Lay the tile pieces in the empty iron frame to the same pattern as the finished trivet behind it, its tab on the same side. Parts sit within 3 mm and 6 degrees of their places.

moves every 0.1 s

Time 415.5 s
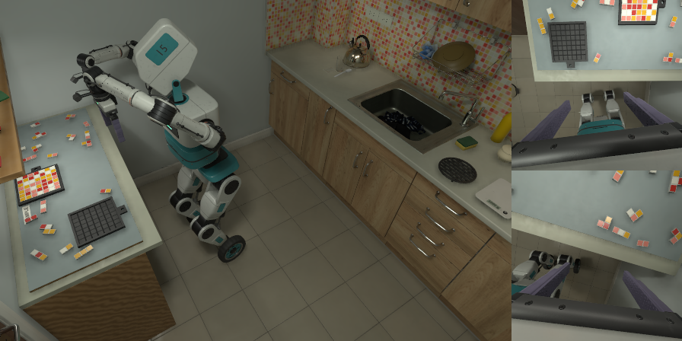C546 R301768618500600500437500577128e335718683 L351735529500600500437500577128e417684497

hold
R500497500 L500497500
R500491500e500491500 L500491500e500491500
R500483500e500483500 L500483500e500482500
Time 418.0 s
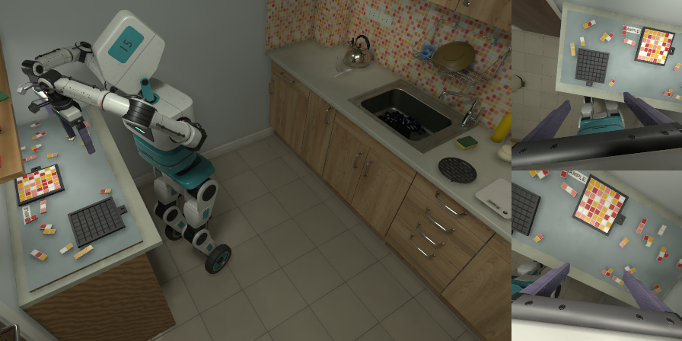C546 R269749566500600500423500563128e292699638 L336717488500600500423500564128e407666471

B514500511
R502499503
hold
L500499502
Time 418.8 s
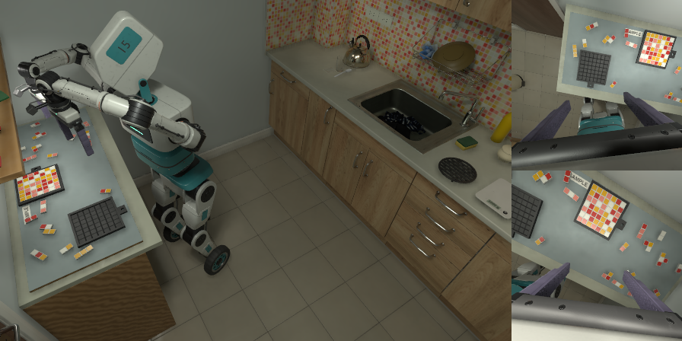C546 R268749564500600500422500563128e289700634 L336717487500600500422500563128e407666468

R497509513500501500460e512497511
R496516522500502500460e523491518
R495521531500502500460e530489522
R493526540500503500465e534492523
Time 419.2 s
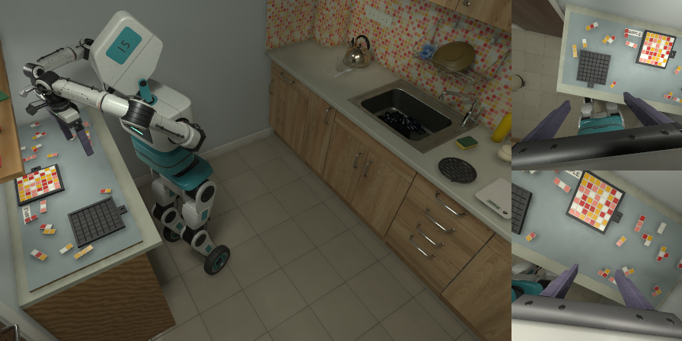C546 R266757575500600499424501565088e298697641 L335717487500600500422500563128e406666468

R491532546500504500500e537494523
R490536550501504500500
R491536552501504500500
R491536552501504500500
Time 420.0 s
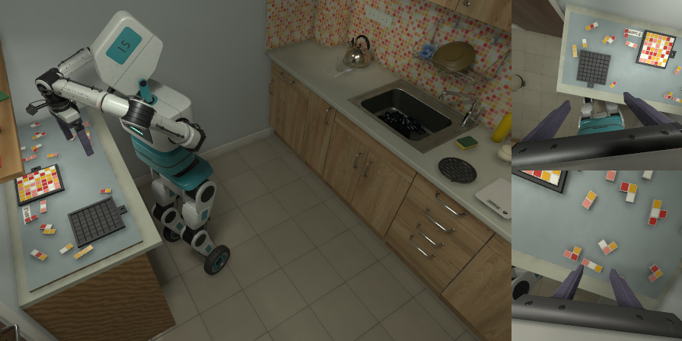C546 R258788619500600499432501573063e320696653 L336717487500600500422500563128e406666468

R491535551501503500500
R491533547501503500500
R492530539500503501500
R495524527500502501500
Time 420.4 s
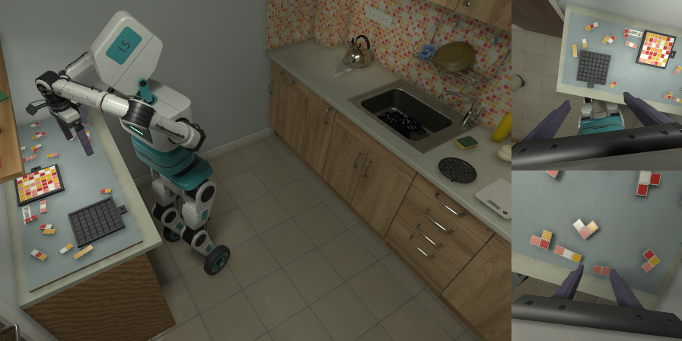C546 R255802638500600499435501576063e320700654 L335717487500600500422500563128e407666468

R497517514501501500500
R498510506
R500506502
hold
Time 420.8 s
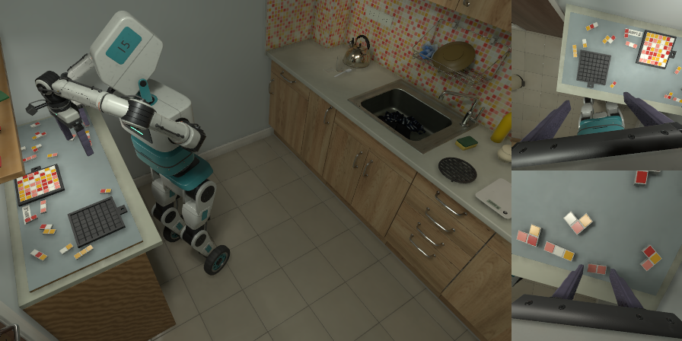C546 R254807641500600500436500576063e318702654 L335717487500600500422500563128e407666468

R500501499
hold
hold
R500500500
R500505501
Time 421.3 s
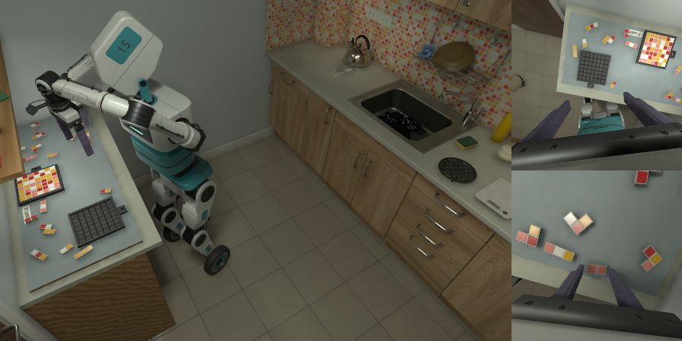C546 R254807640500600500436500576063e318702654 L335717487500600500422500563128e406666468

R500510501
R500511501
R500509500
R500505500
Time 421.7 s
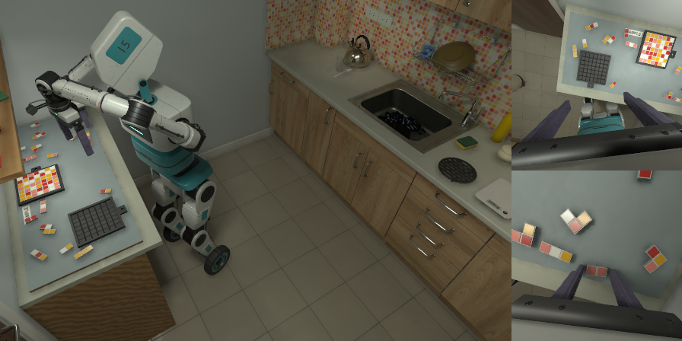C546 R254811641500600500436500576063e316704654 L335717487500600500422500563128e406666468

R500502500
hold
R500500500500501500476
hold
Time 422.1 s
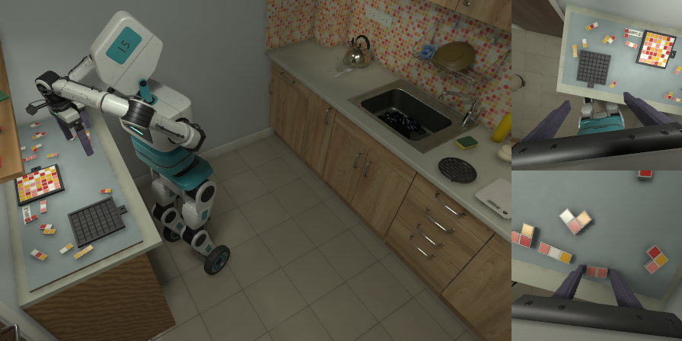C546 R254812641500600500436500577063e316704654 L335717487500600500422500563128e406666468

hold
hold
hold
hold
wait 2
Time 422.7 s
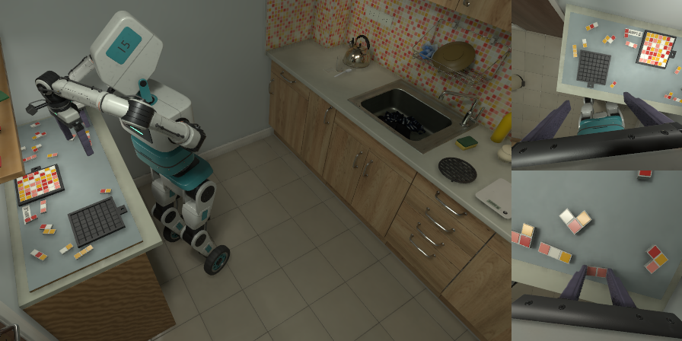C546 R254812641500600500436500577048e316704654 L335717487500600500422500563128e406666468

R500493500
R500485499500499500500
R503480493500498500500
R505478484500496500500
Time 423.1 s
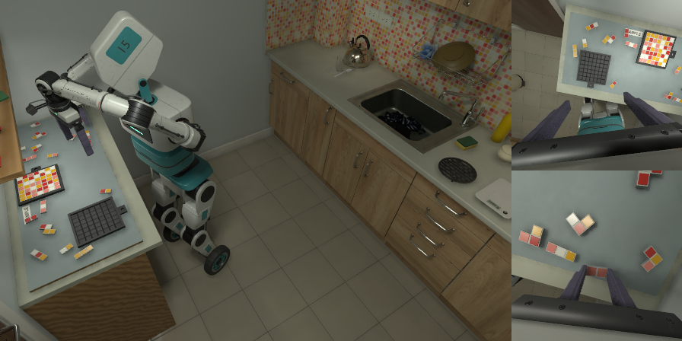C546 R255805639500600500435500576048e318702654 L335717487500600500422500563128e406666468

R509483469500493500500
R514491455500490500500
R518497446500487500500e495499498
R519499440499486500500
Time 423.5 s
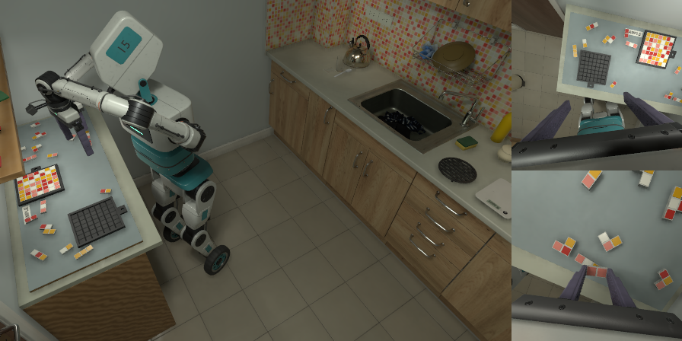C546 R261801618500600501423499564048e319699653 L335717487500600500422500563128e406666468

R519500438499485500500
R520500438499485499500
R520500438500485499500
R519500439500486499500
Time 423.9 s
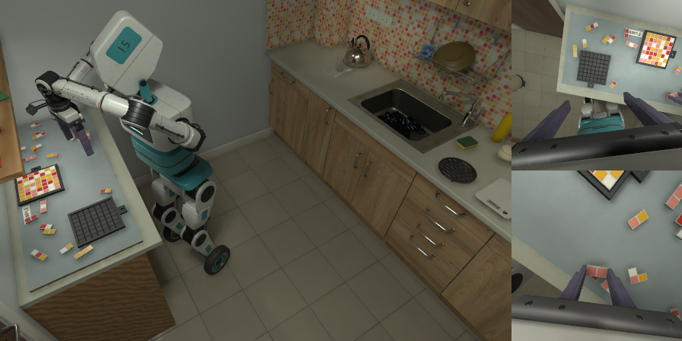C546 R270801591500600501411499545048e308701650 L335717487500600500422500563128e406666468

R519500439499486500500e461527483
R520501438499485500500
R519500438499485500500
R519500438499485499500
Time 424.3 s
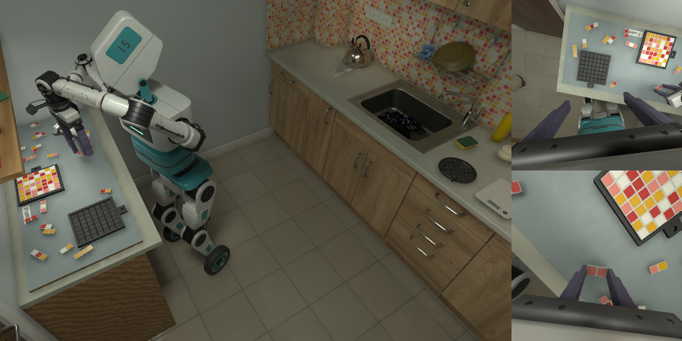C546 R278801564500600500403500524048e289715639 L335717487500600500422500563128e406666468

R519500438500485500500
R520501438500486500500
R520500438499486500500
R520500438499485500500
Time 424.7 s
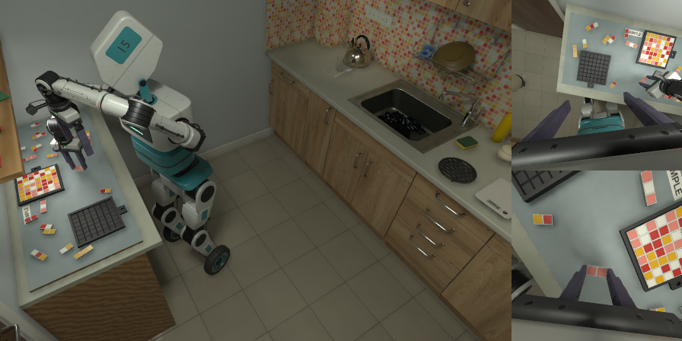C546 R286801537500600500400500502048e272736614 L335717487500600500422500563128e406666468

R520500438499485500500e486529428
R521500438499485500500e493521428
R521500438499485500500e500515430
R520500438499485500500
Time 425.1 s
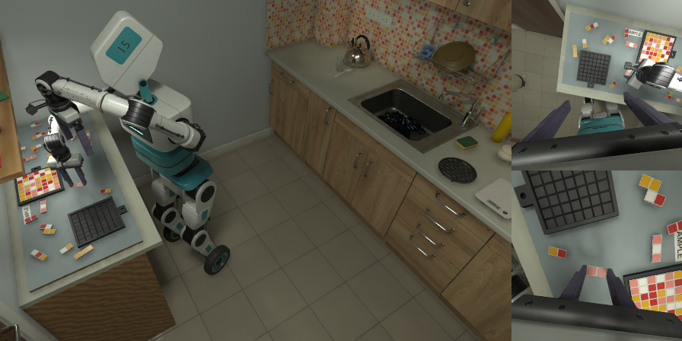C546 R294801510500600501402500480048e268747583 L335717487500600500422500563128e406666468

R520500437499485500500
R520500438499486500500
R520500438499486500500
R520500439499485500500
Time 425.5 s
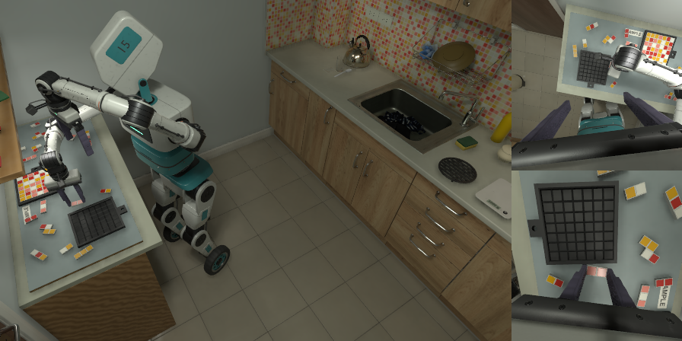C546 R303801483500600501409501459048e275748554 L335717487500600500422500563128e406666468

R518502446498487500500
R514504456498490500500
R508507471499493500500
R504508484499496500500
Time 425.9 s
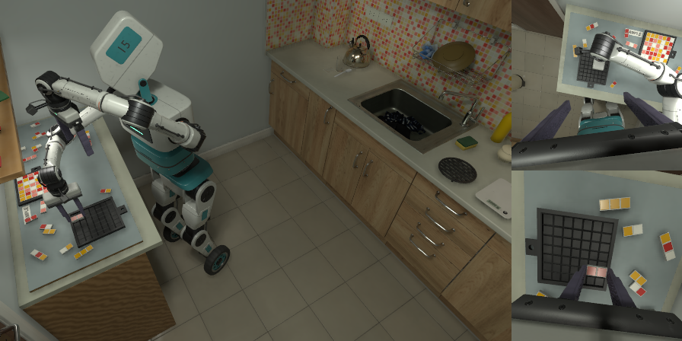C546 R308803467500600501415500447048e285746537 L336717487500600500422500563128e406666468

R501507494
R500505499
hold
hold
hold
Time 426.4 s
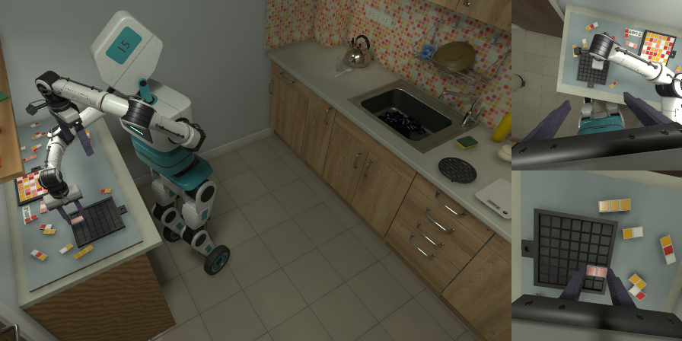C546 R308805466500600500416500446048e286747537 L335717487500600500422500563128e406666468

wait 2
R501501501
R503502501
R502504500
R501505500
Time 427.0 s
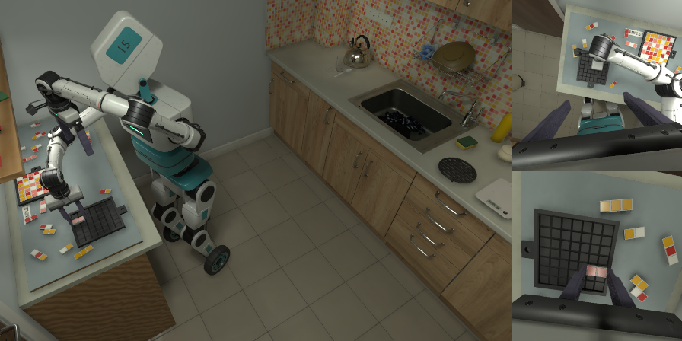C546 R309806466500600500416500446048e286748537 L335717487500600500422500563128e406666468

R500507500
R500508500
R500507500
R500505500499500500510
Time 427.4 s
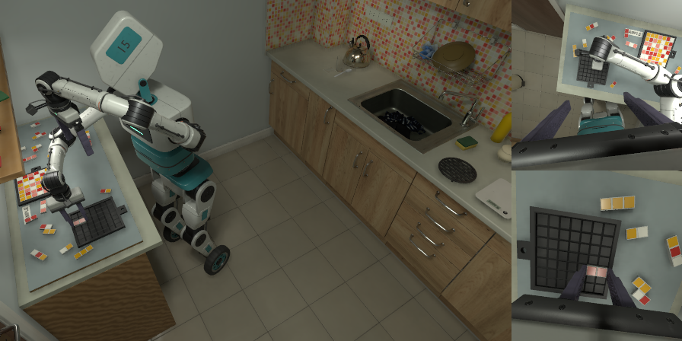C546 R309809466500600500416500446048e286749537 L335717487500600500422500563128e406666468

R500503500499500500509
R500502500500500500500
hold
hold
R500500500
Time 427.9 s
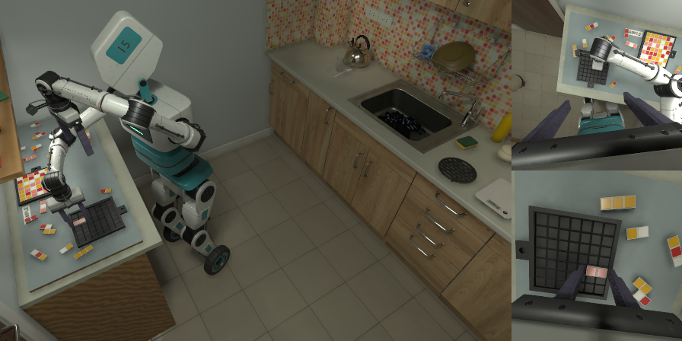C546 R309810466500600500416500446057e286749537 L335717487500600500422500563128e406666468

hold
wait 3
R500495500 L505506497
R499490501 L511514493
R495487506 L520525487
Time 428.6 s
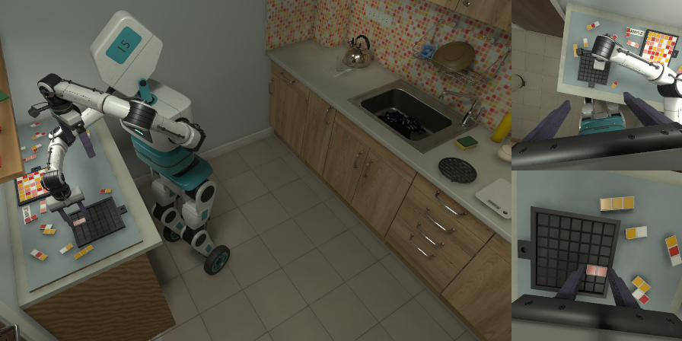C546 R309807466500600500416500446057e286749537 L338720485500600500422500563128e409666466

R488487514500500500506 L529535482
R476490527500499500500e479494526 L535543478e537512472
R467494538 L538547476e539514474
R460498546500499500500 L539547476e538518475
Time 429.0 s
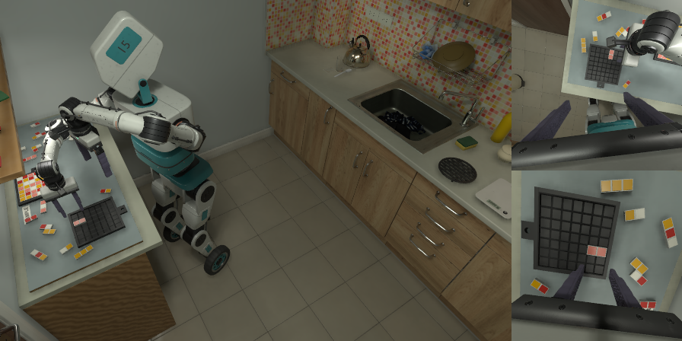C546 R299803477500600499416499445063e277747549 L352738476499600500422500563128e424671454

R458500550501498500500 L539547476e537521477
R457500551501498500500 L539548476e537523480
R457500551 L539548476e536525482
R457500551501498500500 L539547476e536527485
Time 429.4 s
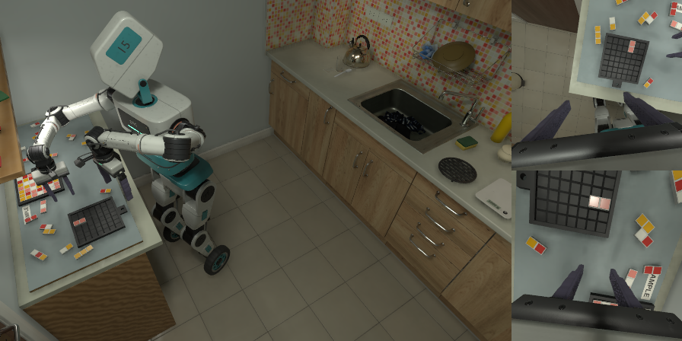C546 R281803499500600499418499443063e269745574 L369759465499600500422499563128e441682444

R457500551 L538547476e537528488
R456500551501499500500 L538547476e537530491
R456500551501498500500 L538547476e538533494
R457500550 L536544478e537539496
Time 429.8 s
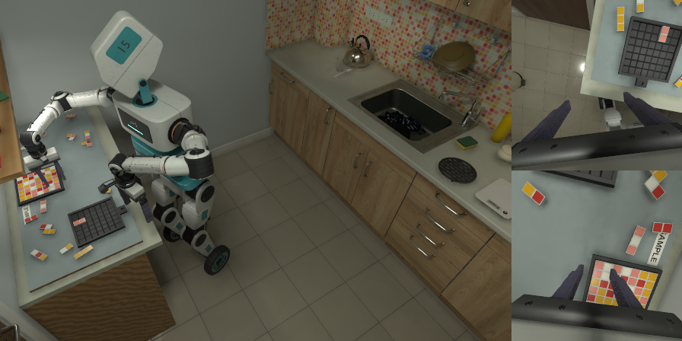C546 R262803522500600500419500441063e268740597 L386780455499600501422499563128e458695440

R457500550500499500500 L532539480e534542498
R456500551500498500500 L524529485e526532501
R456500551 L515518491e515518502
R456501551501499500500 L506507496
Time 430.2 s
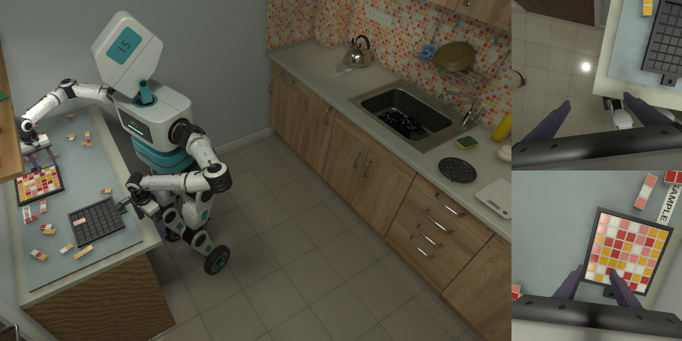C546 R245803542500600499421500439063e272734614 L396792448499600501422499563128e470710440

R456500551501498501500 L501501498
R457500551500498501500 L500500499
R457500551500498500500
R457500550
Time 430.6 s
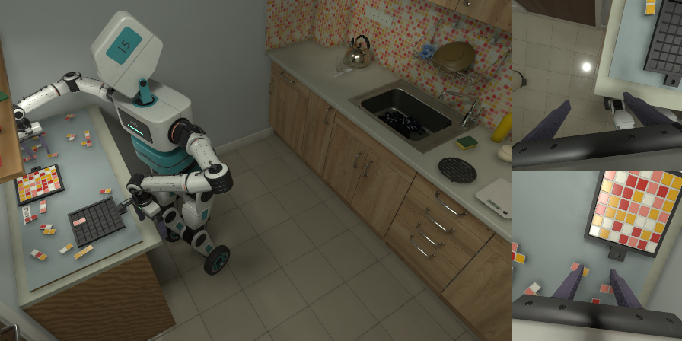C546 R224803567500600499422500437063e275730622 L397793448500600500422500563128e470710440

R457500549500498501500
R461501545
R468503538501499501500
R479507524
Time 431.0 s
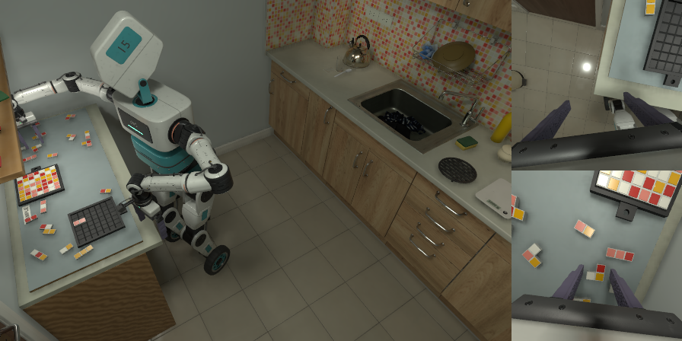C546 R208804587500600499423500436063e275731621 L397793448500600500422500563128e470710440

R488508512501499501500
R495507504
R498505501
hold
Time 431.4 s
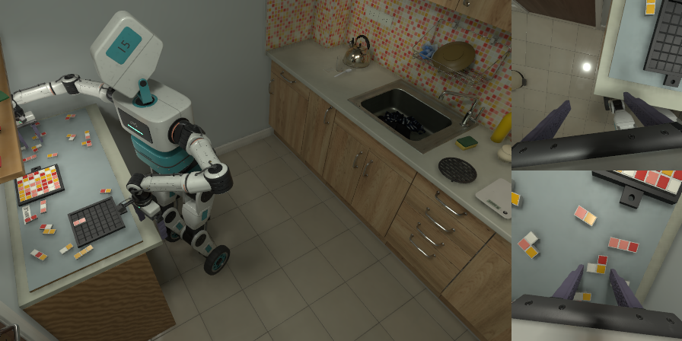C546 R204806590500600500424500435063e274732619 L397793448500600500422500563128e470710440

R500501499
hold
hold
hold
